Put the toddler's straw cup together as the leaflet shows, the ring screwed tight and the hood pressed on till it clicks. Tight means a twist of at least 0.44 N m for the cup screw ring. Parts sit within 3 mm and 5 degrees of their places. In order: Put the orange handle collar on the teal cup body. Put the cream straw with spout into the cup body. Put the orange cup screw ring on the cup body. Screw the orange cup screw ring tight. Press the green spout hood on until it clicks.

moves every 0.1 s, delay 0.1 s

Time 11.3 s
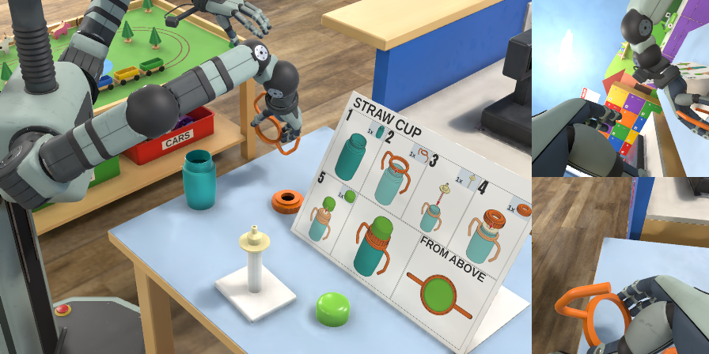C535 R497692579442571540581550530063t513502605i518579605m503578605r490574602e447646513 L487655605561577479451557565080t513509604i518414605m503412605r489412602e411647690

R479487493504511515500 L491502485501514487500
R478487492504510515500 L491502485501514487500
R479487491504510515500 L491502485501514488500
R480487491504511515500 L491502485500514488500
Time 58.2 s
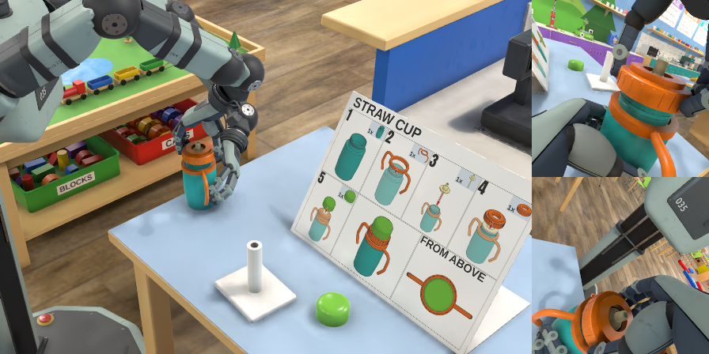C535 R463691552500600500403500523059t513504605i518576605m503574605r490570602e435604522 L463709551423538449445500584080t512507604i518414605m503413605r490413602e444660646

R498502499
R499502500
R499503500
R499503499
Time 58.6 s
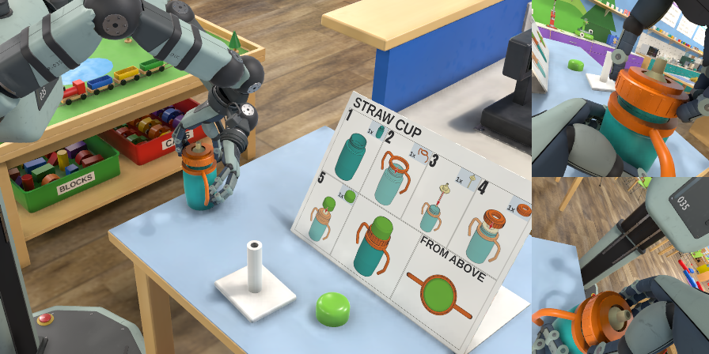C535 R463692552500600500403500523059t513504605i518576605m503574605r490570602e435605522 L463709551423538449445500584080t512507604i518414605m503413605r490413602e444660646

R498503499
R499499499
R499499500
hold
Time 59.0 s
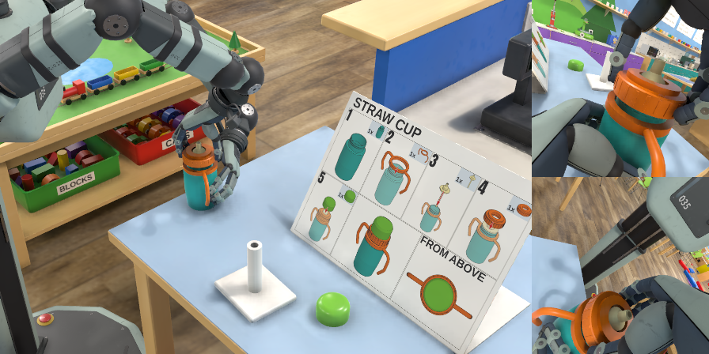C535 R463692552500600500403500523059t513503605i518575605m503574605r490570602e435605522 L463709551423538449445500584080t512507604i518414605m503413605r490413602e444660646

hold
R498500499
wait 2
Lt500499500r500501500
Lt500495500i500503500m500504500r500504500
Lt500494500i500504500m500505500r500505500
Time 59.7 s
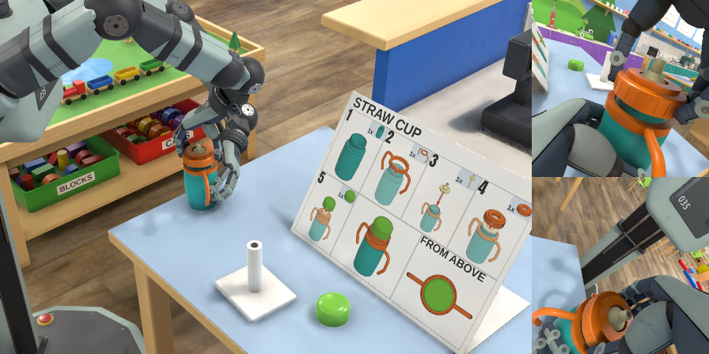C535 R463692552500600500403500523059t513503605i518575605m503574605r490570602e435605522 L463709551423538449445500584078t512505604i518415606m503414605r490415602e444660646

Lt500495500i500504500r500505500
Lt500495500i500504500m500505500r500505500
Lt500495500i500505500m500505500r500505500
Lt500495500i500504500m500505500r500505500
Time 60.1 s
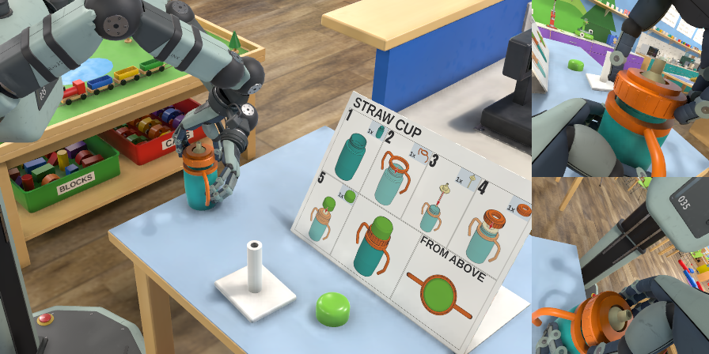C535 R463692552500600500403500523059t513503605i518575605m503574605r490570602e435605522 L463709551423538449445500584065t513499604i518421605m503421605r490421602e444660646

Lt500499500i500504500m500505500r500505500
Lt500495500i500502500m500501500r500501500
Lt500487501i500505501m500502500r500502500
R498500499500501500500 Lt501479500i500508501m500504500
R498500499500516500500 Lt501479499i500510501m500505500r500503500
R499500500500537499500
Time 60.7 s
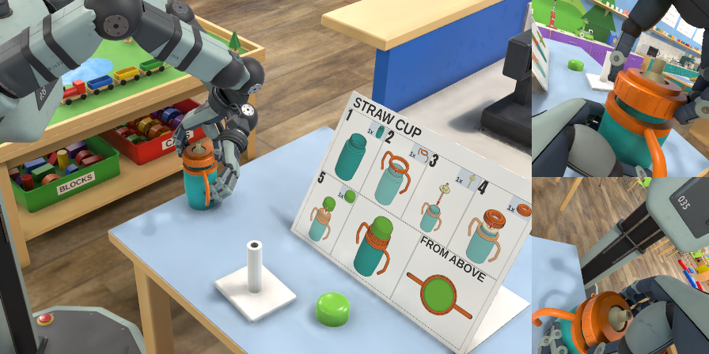C535 R463692552500600500403500526059t512503605i518575605m504574605r490570602e435604520 L463709551422537449445500584061t513497605i518423606m503422605r489422602e444660646

R499500499501549499500t503519499m500493500
R498500499501553500500 Lr500504500
R499500499501553500500
R499500500501553500500
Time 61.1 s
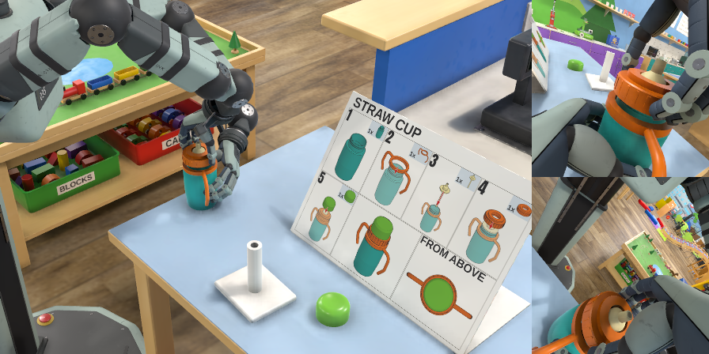C535 R463692552500600500445500583059t512503605i518575605m503574605r490570602e431599503 L463709551422538449445500584061t513497605i518424606m503423606r489423602e444660646

R499501501500553500500
R499501501500553499500
R499500501500553499500
R499500501501553500500e488488500
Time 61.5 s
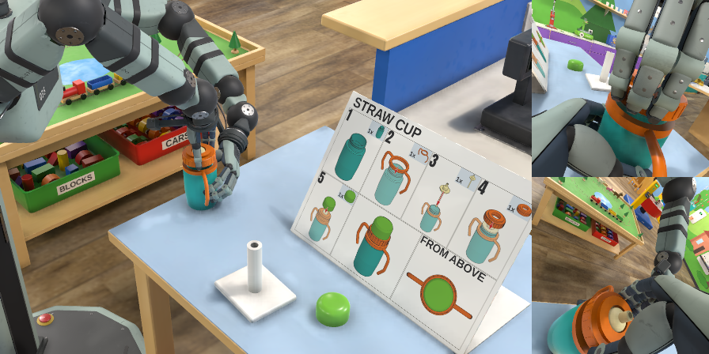C535 R463692552500600500520500598059t512503605i518575605m503574605r490570602e423593495 L463709551422538449445500584061t512497605i518424606m503423606r489423602e444660646

R499501501501552500500
R499501501500552499500
R499501502500550499500t504520499i499490500e500490537
R499501503500549500500e509501533
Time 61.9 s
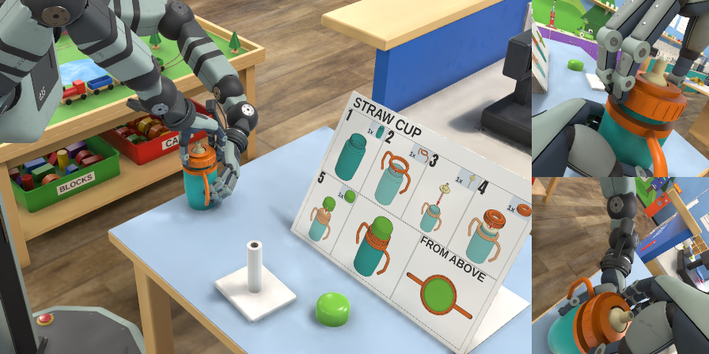C535 R463692552500600500582500557059t512503605i518575605m503574605r490570602e420587505 L463709551422538449445500584061t512497605i518424606m503423606r489423602e444660646

R499501502500549500500e513508538
R499501501500549500500
R499501502500552499500e502506561
R499501503500552499500
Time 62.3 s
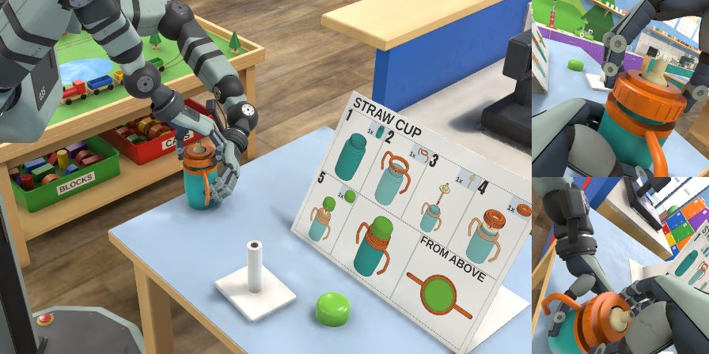C535 R464692552499600500599501488059t512503605i518575605m503574605r490570602e422589524 L463709551422537449445500584061t513497605i518424606m503423606r489423602e444660646

R499501502500545500500
R498501501500526500500
Rt505519499m500493499
hold
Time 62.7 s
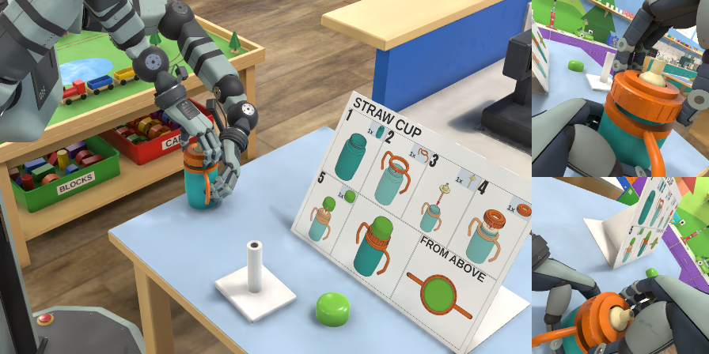C535 R464692552501600500580500440059t512503605i518575605m503574605r490570602e422592535 L463709551422537449445500584061t512497605i518424606m503423606r489423602e444660646

hold
Rt502512500i499493500m500496499
Rt500502500i500499500m500499500
Rt499499500i501500500m500501500r500501500
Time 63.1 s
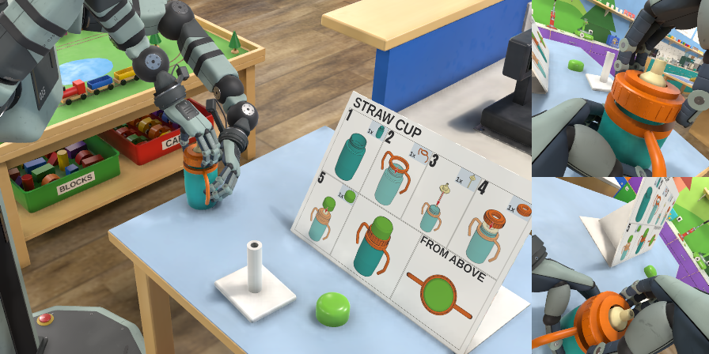C535 R464692552501600500580500440060t513503604i517576605m502575605r490570602e422592535 L463709551422537449445500584061t512497605i518424606m503423606r489423602e444660646

Ri501500500
Rt500499500i500501500m500501500r500502500
Rr500502500
Rt501496500i500504500m501504500r500505500
R499500500t501493500i500506500m501509500r500512499
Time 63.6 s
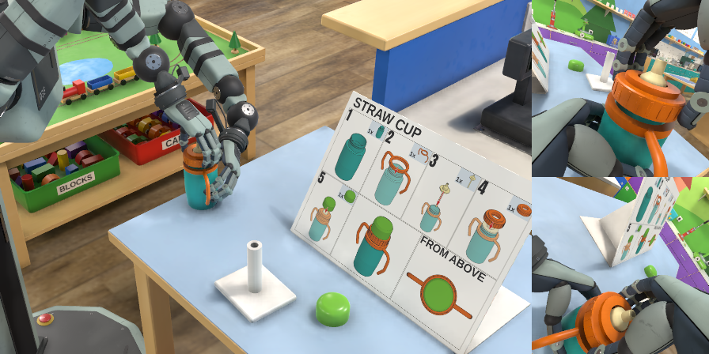C535 R464693552500600500580500440064t512501604i518578605m502577605r489572602e422592535 L463709551423537449445500584061t513497605i518424606m503423606r489423602e444660646

Ri500506500m501509500r500512500
Rt500497500i500503500m501505500
Rm501500500
Rm500498500
